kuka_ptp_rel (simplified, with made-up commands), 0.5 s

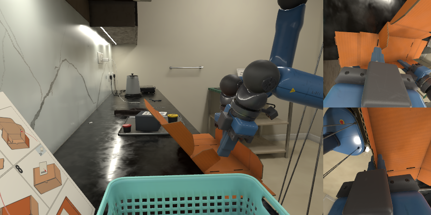R joints -30 8 90 0 -97 -60, 435 -13 877, 0 0 -100, 100 -1 0, 7. L joints 5 8 96 22 -94 -2, 531 173 938, 19 -36 -91, -4 -93 36, 0. Torso joints 788. Base. Camera 763 712 1167, -12 -98 -18, -99 12 -1

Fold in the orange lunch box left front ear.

R: PTP_REL {A1 0.10, A2 0.45, A3 -0.78, A4 0.04, A5 0.17, A6 -0.09}
R: GRIP(0.0)
L: PTP_REL {A1 -5.48, A2 -16.62, A3 20.05, A4 -12.46, A5 -0.69, A6 3.70}
